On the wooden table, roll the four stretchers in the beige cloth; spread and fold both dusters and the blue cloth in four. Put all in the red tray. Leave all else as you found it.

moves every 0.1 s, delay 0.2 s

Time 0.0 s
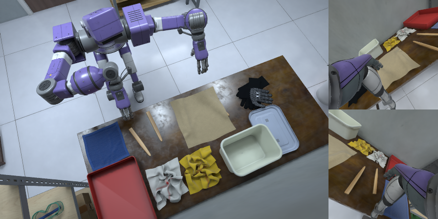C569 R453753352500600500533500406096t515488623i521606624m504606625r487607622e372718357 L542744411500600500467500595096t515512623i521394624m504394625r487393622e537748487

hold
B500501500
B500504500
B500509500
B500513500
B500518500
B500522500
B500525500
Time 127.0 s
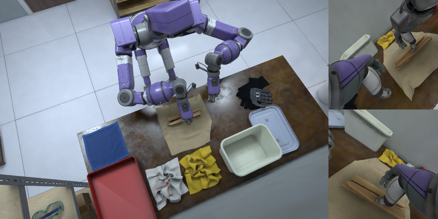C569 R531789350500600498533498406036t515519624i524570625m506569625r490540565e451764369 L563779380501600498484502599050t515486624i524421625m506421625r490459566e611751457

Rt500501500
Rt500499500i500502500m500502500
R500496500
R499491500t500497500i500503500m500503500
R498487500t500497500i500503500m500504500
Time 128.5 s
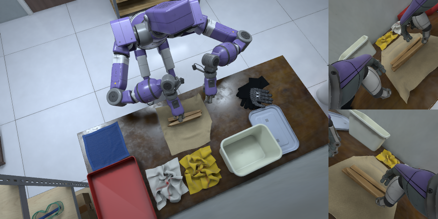C569 R514782354501600498543497410046t515516624i524577625m506577626r490540566e430762370 L557780379500600498484502599050t515486624i524421625m506421625r490459566e609753450

R470500508500497500500 L487503497
R483500505501498500500 L493502499
hold
L500500500
hold
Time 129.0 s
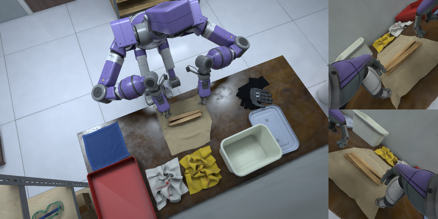C569 R499782358502600498548497413050t515514624i524579625m506579626r490540566e416762374 L550782377501600497484503599050t515486624i524421625m506421625r490459566e606755445

hold
R500500501500497500500 L500500501500504500500
R499500502500492500500 L499500501500508500500
R498500503500487500500 L499500503500513501500
R498501504500483500500 L498501504500516501500e507494515
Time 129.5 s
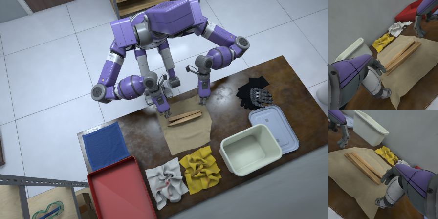C569 R499782358501600498551497414050t515514624i524579625m506579626r490540566e415762375 L550782377500600497488503599050t515486624i524421625m506421625r490459566e607755446

R498502505500482500500 L499502504500518500500
R498502505500482500500t500501500i500499500m500499500 L498502503500519500500t500499500i500501500m500501500
R498502505500481500500e485495507 L498502503500519500500
R498504504500481500500e486495507 L499503503500519500500
R499504504500482499500 L498504503500518501500
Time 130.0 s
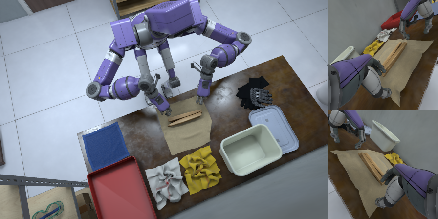C569 R498782360502600498575497434049t515515624i524579625m506579626r490540566e407760378 L549782379499600498519502598049t515485624i524421625m506421625r490459566e610753453

R499505504500481500500m500499500 L499505503500518501500
R498504503500481500500 L499505503500519500500
R498505503500481500500t500501500i500499500 L499505503500519500500t500499500
R499506503500481500500 L498505503500519500500
R499506503500482500500 L498506502500518500500i500501500m500501500
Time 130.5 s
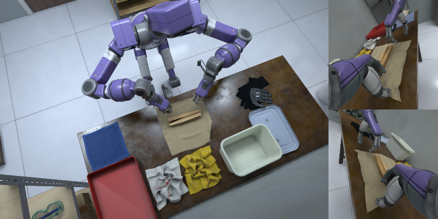C569 R497784362502600499593497463048t515515624i524578625m506578626r490540566e402760381 L549784381498600498550503586048t515485624i524422625m506422625r490459566e611753457

R498506503500481500500 L499506502500519500500t500496500i499502500m500502500
R498506503500481500500 L499507502500519500500t499500500i500501500m500501500
R499507503500481500500 L499507502500519500500
R499507502500481500500t500501500i500499500m500499500 L498507502500519500500t500501500
R499508502500481500500 L499507502500519500500
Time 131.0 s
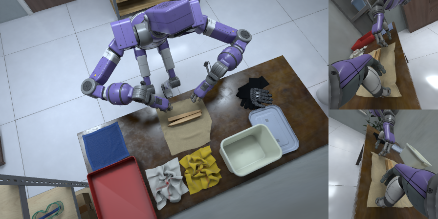C569 R496788364503600499600497496047t515516624i524578625m506578626r490540566e403761381 L548788382498600498576503565044t515483624i524423625m506423625r490459566e610755456

R499508502500482500500 L499508502500518500500
R499510502500487500500 L499510502500513500500
R499512502 L499512502
R499511502 L499511502e500500501
R499508501 L499509501
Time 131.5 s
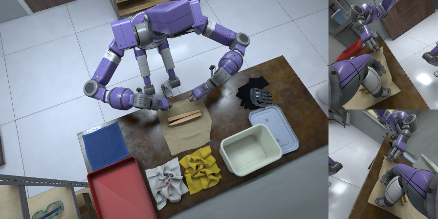C569 R496792365503600500597497524045t515517624i524577625m506577626r490540566e405763381 L547792383497600499591503541045t515483624i524423625m506423625r490459566e608758453

R500505500 L500505500
hold
hold
hold
R500501500 L500500500
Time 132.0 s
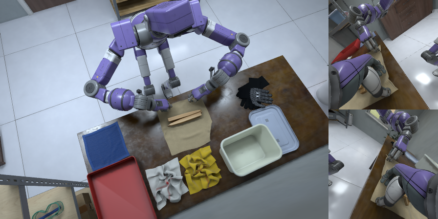C569 R496795366503600500597497524045t515517624i524577625m506577626r490540566e404764381 L547795383497600499591503541045t515483624i524423625m506423625r490459566e609758453

R500502500 L500502500
R500503500 L500503500
R500503500 L500504500
R500504500m500499500 L500504500
R501504500t500506499i499497499m500496499r500500499 L499504499t500495500i499503500m500502500r500500499
R502504500t501512498i499494499m500494498r500500497 L498503499t500497500i500504500m500504500r500501500
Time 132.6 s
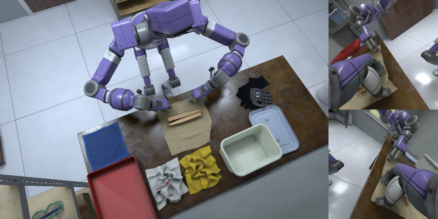C569 R496796366503600500597497524045t515517624i524577625m506577626r490540566e404764382 L547796383497600499591503541045t515483624i524423625m506423625r490459566e608758454

R503503501501500500500t501515498i499493499m500493498 L497503498t500496500i500504500m500504500
R504503501t501513498i500494500m500495499r500500497 L497503498t500496500i500505500m500505500r500500501
Rt501509499i500495500m500495500r500500497 L497503499
R503502500t500506499i500495500m500496500 L497503499t500496500i500504500m500505500
R503502501t500505499i500495499m500495499r500500497 L496503499t500496500i500503500
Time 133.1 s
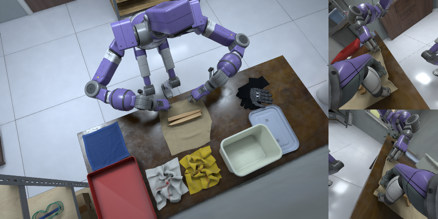C569 R497796366503600500597497524021t516532622i523568624m506568624r490540562e406765381 L546796383498600499591502541037t515482624i524430625m506429625r490460566e608759452

R503503501t500505499i500495499m500496499 L496503498t501491500i500504500m500504500
R502503500i500496500m500496500r500501497 L496503499t501496500i500502500m500501500r500500499
R502503500t500503500i500497500 L497503499t501491499i500504499m500504499r500500497
R502503500t500503500i500497500m500497500r500501498 L497503499t501486497i499507498m500507498
R502503500t500503500i500497500m500497500r500501499 L497503499i499507498r500500497
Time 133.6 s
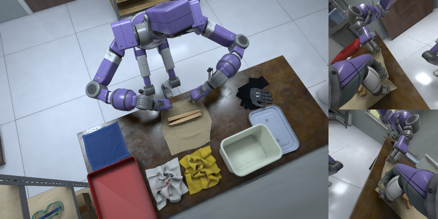C569 R499796366503600500597497524008t516538621i523562624m506562623r490541558e407766381 L544796382498600499591502541027t515477624i524434625m506434625r490460565e608759451

R502503500t500503499i500497500m500497499 L497503499t501490498i499506499m500505499r500500497
R502503500t500503499r500501499 L497502499t501495499i500504500m500504499
R502503500t500504499i500498500m500497499r500501499 L497502498t501496500i500503500r500500497
R502503500 L498503498t500497500i500503500m500503500r500499497
Ri500499500 L499503499t500496499i500503500m500503500
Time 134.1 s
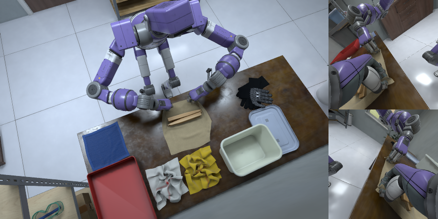C569 R500796367503600500597497524002t516541621i523557623m506559623r490542556e408766380 L543796382497600499591503541004t516462621i523444623m506443623r490460561e607760450

Rm500498500 Li500503500m500504500r500499497
R500504500t500504499i500499500 Lt500495499i500503500
Rm500498500 Li500503500m500504500r500499498
Rm500497499 Lt500494498i500504499m499504499
Rt501505499i499498500 Lt500493498m499504499r500499499
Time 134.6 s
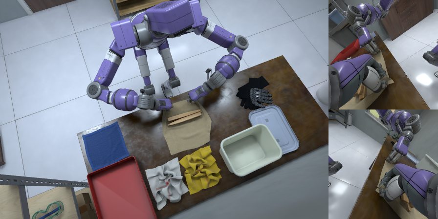C569 R500796367503600500597497524001t516541621i523556623m506557623r490543556e408766380 L543796381497600499591503541000t516461622i523446624m506446624r490458556e607760450

Li499505499m500504499
hold
Ri500498500 Lt501492498m500504498
R500503499t501506499 L501503500i499505498m499505498
R500499499501500501500m500497499 L501499499502500500500t501491497
R501494498502500501500i500497499 L501494498
R502488496503500501500t500506498m500496499 L501488496503501500500
R502484494503500501500t500506498i499495499m500496499 L502485495503501500500
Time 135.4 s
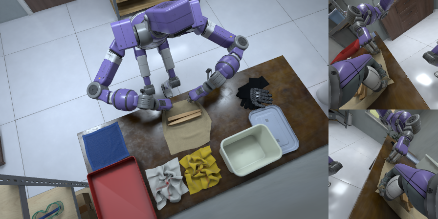C569 R500796367502600501597497524000t516542622i523557624m506557623r490543556e409766379 L543796381497600500591503541000t516462623i523447624m506447624r490457556e607759449

R502484493503499502500 L503485493503500500500
R503486492503499502500m499496499 L503486492503500501500
R503488491504500502500t500508498m499496499 L503487491504500501500
R503488490505500502500t500508497i499495498 L503488490505500501500
R504489489506499502500m500496499 L504489489506500502500
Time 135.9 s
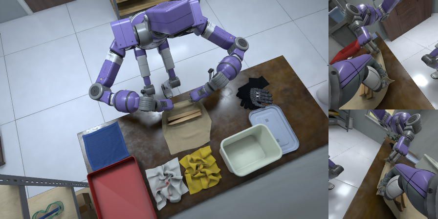C569 R501788363500600507597499525000t516542623i523556624m506555624r490543556e414763375 L544789378496600506592501540000t516462623i523447624m506447624r490457556e605757443

R505489487506499502500i499494498m500495498 L504489487507501502500
R505491485506499503500t501509497 L505491485507501502500
R505492484506500503500 L505493484506501502500
R506495485506500502500 L506495484506501502500
R506497484506499502500 L505496484506501502500
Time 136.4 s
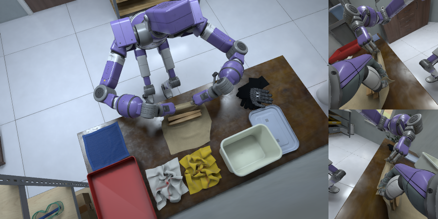C569 R503783357495598518597500526000t516542623i523556625m506554624r490543556e423760371 L546783372493598517592500539000t516462623i523447624m506447624r490457556e601755434

R506500484507498502500 L505500484507501502500
R506502483508498503500 L505502484508501503500
R506503483508499503500 L506503483508501503500
R505504483508499503500 L506504483508502503500
R505505484508499502500 L505505484508502503500
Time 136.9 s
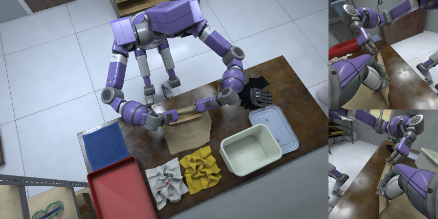C569 R507782348490594532596500528000t516542623i523556625m506554624r490543556e435757368 L549782363488594532593499537000t516462623i523447624m506447624r490457556e594754424

R505507485508499502500 L505507484507501502500
R505509486507499502500 L505509485507500502500
R505509488506500503500 L505509488506500502500
R504508490505500502500 L504508491505500502500
R502506494503500501500 L502506494503500501500
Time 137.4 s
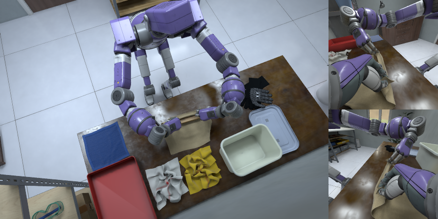C569 R509785342486589544595500530000t516542623i523556625m506554624r490543556e449754366 L551785357484589543593500535000t516462623i523447624m506447624r490457556e582751413

R500503497 L501503497
hold
hold
hold
Rt500508497m500496498 L500501500501500500500i499505499m500504498
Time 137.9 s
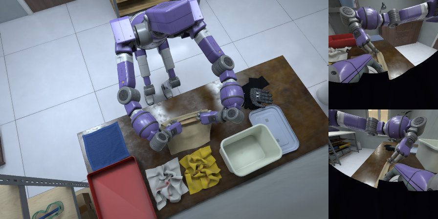C569 R509787340485587547595500530000t516542623i523556625m506554624r490543556e453752366 L552787355483587547594500535000t516462623i523447624m506447624r490457556e579751410

R500500500501500500500t500501499i500499500m500501500r500499503 Lt500497499i500499499m500499499r500501503
Rt499492501i501505501m500507501r500499505 Lt500505501i500492500m501492500r500501505
Rt499488501i501508500m500510501r500496507 Lt499509502i500489501m500489501r501504508
Rt499488502i501508501m500509501r500498507 Lt499510502i500490501r500502507
Rt500493501i500505500m500504500r500500505 Lt499506501i500495501r500500505
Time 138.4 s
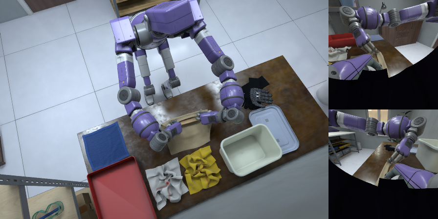C569 R509787340485586548595500530005t516538623i523558625m506558625r490541559e454752366 L552787355483586547594499535006t516463623i523442624m506442624r490458559e579751410

Rt500498500r500501503 Lt500502500
hold
Li500501500
hold
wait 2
R500499498499500500500m500501500 L501498498499500500500i500499500
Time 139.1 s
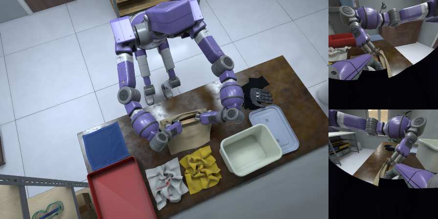C569 R510787340485586548595500530020t515529624i524565625m506564625r490540566e454752366 L552787355483586547594499535020t515471624i523436626m506436625r490459566e579751410

R501498497498500500500t500499500i500501500 L501497496498500499500t500501500m500499500
R502496495497500499500 L502496494497500499500
R502496493496500499500t500498500i500502500m500502500 L502495493496500499500t500502500i500498500m500498500
R502495492496500499500i500501500 L502494492496499499500
R502494492495500499500t500497500i500502500m500503500 L503494492495499499500t500503500i500497500m500498500
R502494491494502498500 L503494492494498498500t500502500
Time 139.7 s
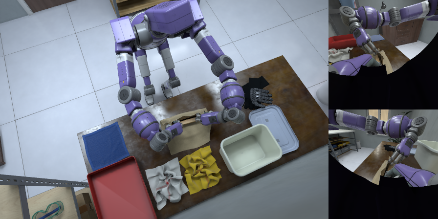C569 R510786337486589544595500530023t515528624i524566625m506566625r490540566e455750366 L553786352484589543593500536023t515472624i523434626m506434625r490459566e578748409

R502494491492504498500t500497500i500503500m500503500 L504494491492496496500t500502500i500498500m500498500
R502494491489506498500 L504494491490494495500t500502500i500498500m500497500e518497512
R502494491488507498500t500497500i500503500m500503500 L504494492489493494500t500502500
R502494491487508497500t500497500e475500498 L504493492489493494500t500503500i500497500m500497500
R502494490487508497500t500497500i500503500m500503500e477499499 L504493491488493495500
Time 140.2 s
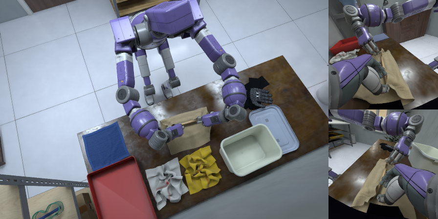C569 R512783332491595531597501524030t515525624i524569625m506570625r490540566e449750365 L555783347487595529591499542029t515475624i523431626m506431625r490459566e584747413

R501493489487508497500t500497500i500503500 L505494490488492495500t500504500i500497500m500497500
R502494490488507498500t500497500i500503500m500503500 L506494491489492494500
R502495491490506498500 L505495492491494495500i500498500m500497500
R501496493493504498500 L503496494493496497500
R500498496496502499500
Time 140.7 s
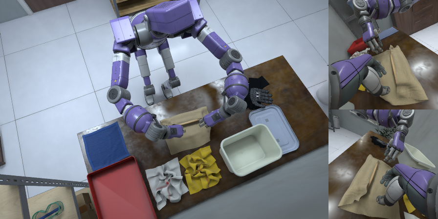C569 R513780326498600510599501510039t515520624i524574625m506574625r490540566e439750366 L558779341495599509584499554037t514480624i523427626m506427625r490459566e591746419

hold
hold
R500502495500503500500 L501502495499496500500t501501500i500499500
R500505490500507500500t500499500i500501500 L501505490499493499500t501502500
R500507485499511499500 L501508486499489499500
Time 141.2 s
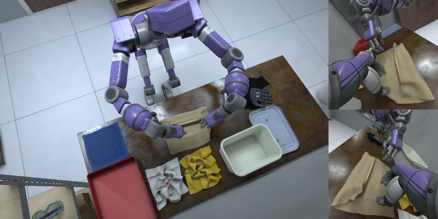C569 R513779324499600505600500506040t515520624i524574625m506575625r490540566e438750366 L558779339497600504582501557039t515480624i523426626m506425625r490459566e591747420

R500509483499514499500t500499500i500501500m500501500 L501509483499486499500i500499500m500499500
R500510482498515499500 L502510483498485499500t500501500
R500511484498515500500t500499500i500501500m500501500 L502511484498485499500i500499500
R500511485498515500500 L501511486498485500500
R500510488498515499500t500498500i500501500m500501500 L501510489498486500500t500501500i500499500m500499500
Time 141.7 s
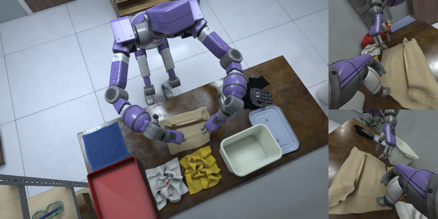C569 R513783316501600503599499484042t515519624i524575625m506575625r490540566e438752366 L559783332498600501568501573042t515482624i523425626m506424625r490459566e590748418

R500511490498515499500 L501511491498485499500
R499511492498514499500 L501511493498486499500
R499511494499510500500 L500511494499489499500
R499512495499506500500 L500511495499493500500e501501502
R500513497500503500500 L500512497
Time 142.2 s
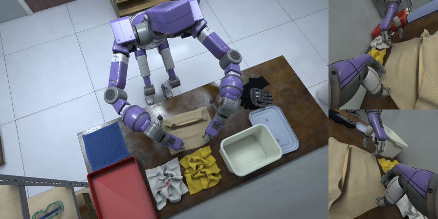C569 R513789310503600500591497460044t514517624i524576625m506576625r490540566e435755367 L560789327499600498547502588044t515483624i523424626m506423625r490459566e590751419

R500513497 L501512498
R500509498 L500510499
R500507499 L500507499
hold
hold
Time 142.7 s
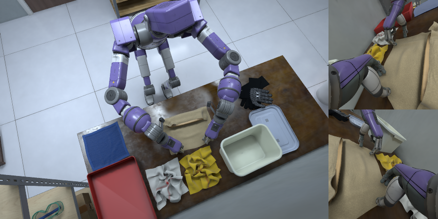C569 R513795309502600500590498456045t514517624i524576625m506576625r490540566e436757368 L560795325499600497543503590044t515483624i523424626m506423625r490459566e590752419

hold
R500501500 L500501500
R500502500 L500502500
R500503500t501501500 L500503500t500499500i500502500m500501500
Rt501507500i500497500m500497500r500500499 L500503500t500493499i500504499m500503499r500500499
R500503500t501512499i499494500m500495499r500500497 L500504500t501488499i500507499m500506499r500500497
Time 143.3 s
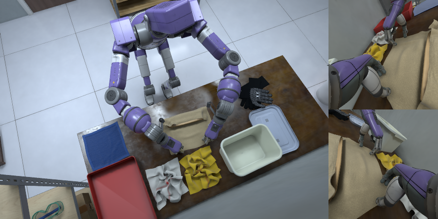C569 R513796309503600499590498456045t514517624i524576625m506576625r490540566e436758368 L560795325499600497544503590044t515483624i523424626m506423625r490459566e589753419

R500504500t501515498i499493499m500493499 L500505500t501485498i500507499m500507499
Rt501513498i499493499m500493499r500500497 Lt501487498i500506499m500506499r500500497
R500504500t501507499r500500497 Lt500492498i500504499m500504499r500500497
Rt500501500i500498500 Lt500498500i500502500m500502500
Rt500498501r500500497 Lt500502502r500500497
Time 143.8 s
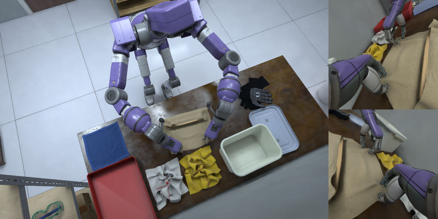C569 R513796309502600499590498456021t516532622i523568624m506568624r490540562e436758368 L560796325499600497544503590021t516468622i523433624m506431624r490459562e589753419

R500504499t500496502m500500501 L500504500t500504502i500500501m500500501
Rr500501499 Lr500499499
Ri501500501r500501501 Li500501501m500501501r500499501
R499505500t499496501r500501502 Li500501500r500500502
Rr500500502 L501505500t499504501
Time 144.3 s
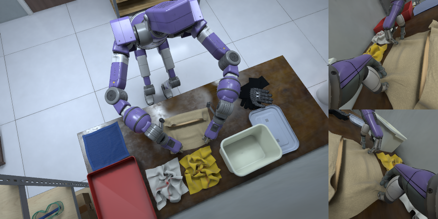C569 R513796309503600499590497456020t516532623i523567625m506567625r490541560e436758368 L560796325499600497544503590019t516468623i523434625m506433625r490458560e589753419

Rt499494501i500501500m500501500r500499503 Lt499506501i500499500m500499500r500501503
Rt499492501i500502500m500502500r500499504 Lt499507501i500497500m500498500r500501505
Rr500499504 Lt499508501i500497500
Rt499491502i500502500m500502501r500500503 Lt499508501m500498500r500500503
Rt499491502i500502500 Lt499509502m500498501
Rt499495501i500499500m500500501 Lt500504501m500499500
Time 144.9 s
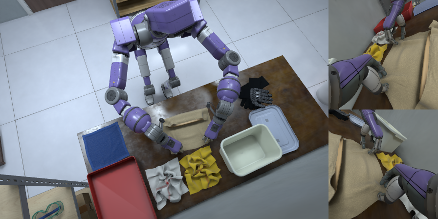C569 R513796309503600499590497456026t515529623i524569625m506569625r490540566e436758368 L560796325499600497544503590025t515471623i524431625m506431625r490460566e589753419

R499505500t500502500i500497500m500498500r500500499 Lt500497500i500503499m500503499r500500499
Rt501508498i499494499m500496498r500500497 Lt501491498i500505499m500505498r500500497
R499505500500500500500t501512497i499493498m500494497 Lt501489498i499506499m500506499
Rm500495498r500500497 L500504500r500500497
Rr500500497 Lt501493498i499504499m500504499r500500497
Rt500503500i500497500m500498500 L501504500t500495499i500504499m500504499
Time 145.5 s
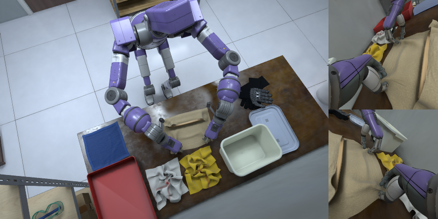C569 R513796309503600499590497456010t516538621i523563624m506563623r490540563e436758368 L560796325499600497544503590013t516463622i523436624m506436624r490460563e589753419

Ri500497500r500500497 L501504500t500496499i500504499r500500497
R499504500t500502500i500496500m500498500 L501504500m500503500
R499505500t500503499i500495499m500497500r500501497 L501505500t500496499i500504500m500503500r500499497
hold
Rt500503499i499495499m500498500r500501498 Lm500504499r500499498
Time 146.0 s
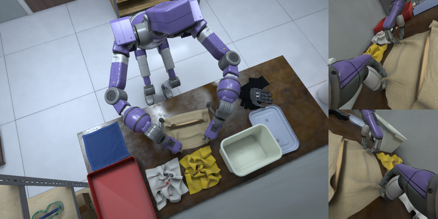C569 R513796309504600499590496456004t516542621i523561624m506560623r490541559e436758368 L559796325498600497544504590007t516461621i523438624m506438623r490459559e589753419

Rt500502500m500498500r500501498 Lt500495499i499504499m500504499r500499498
Li499504499m500504499
Rt500502500i500495499r499501499 Lr500499499
R498505499t500503499m500498499 Lt500497499i500504499m500504499
Li500505499r500499500
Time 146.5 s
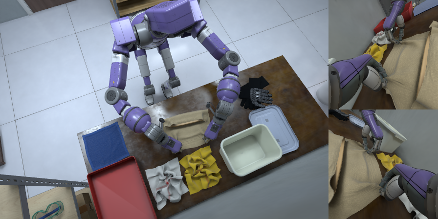C569 R513796309504600499590496456001t516544621i523560624m506558623r490542556e436758368 L559796325498600496544504590001t517457621i523440624m506441623r490458556e589753419

Ri499495499
hold
R498505500 Lt499497499m499504499
R498503500t500503499i499495499m500497500 L502503501502500499500i499504499
R498501501500500502500 L501500502
R498497501 L501497503t500496499
R498494502500500502500t500505499i499494498 L501494503501499499500i499504499
R499491504500500502500m500497499 L499491503501500499500
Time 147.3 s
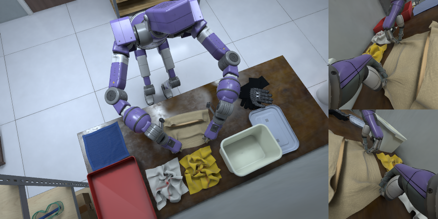C569 R513796309502600499590497456000t516543621i523559625m506557624r489543556e435758368 L559796325499600498544502590000t516457621i523442624m506443623r490457556e589753419

R499490505 L498490504501500499500t500496499i499504499m500503499
R498490506499500501500t500506498i499494498 L498490505500500499500
R498489507498500500500m499496498 L498490507498500498500t500495499
R498488508497500499500 L496489508497500498500i500505499m500504499
R498487510496500499500 L495488509497500498500t500495498
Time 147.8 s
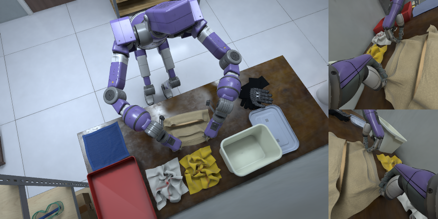C569 R512791311500600498590499456000t516543622i523558625m507558624r489543556e433756368 L559791327501600498544501590000t516456621i523442625m506443624r490457556e591751420

R498487512496500499500 L495487511497500499500t500494498
R497489511497500500500 L495488511497500499500i499506498m500505498
R498491509498500500500 L496490509497500499500
R499495505 L497494505
R500498502
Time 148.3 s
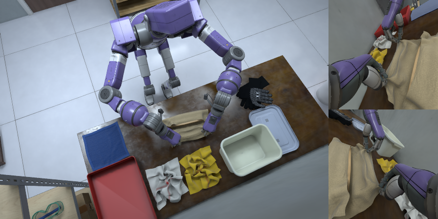C569 R511785316502600491590495456000t516543622i523558624m506558624r489543556e427755369 L556785332504600492543505590000t517457622i524443625m506444624r490457556e596749425

R500500501500500500500 Lt500493497
hold
hold
hold
R498497503498500499500 L499497504499500499500
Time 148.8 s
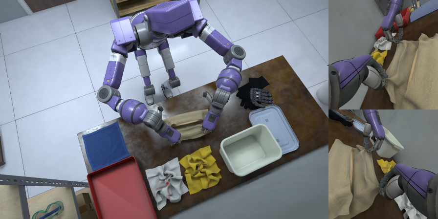C569 R511784317502600491590494456000t516543622i523558624m506558624r489543556e427755369 L556784333504600491544506590000t517457622i524443625m506445624r490457556e596749425

R497492508497499498500 L498493508497500499500
R496488513495499498500 L497488513495500499500
R495487515494500498500 L496487516494500499500
R494489517494500497500 L496489517494500498500
R494491517495500497500 L495491517494500498500e511496515
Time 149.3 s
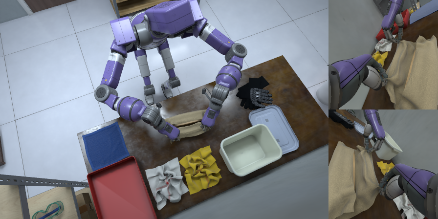C569 R509779323505598483590488457000t516543622i523558624m506558624r489543556e421755370 L555779338506599484544512589000t517457622i524443625m506445624r490457556e599749430

R494494517495500497500e482499507 L495494517494500498500
R495498517495500498500 L495497517494500499500
R494501518494500498500 L494501518495501499500
R494502518495500498500 L494502518495501498500
R493502518495499498500 L494503518495500498500
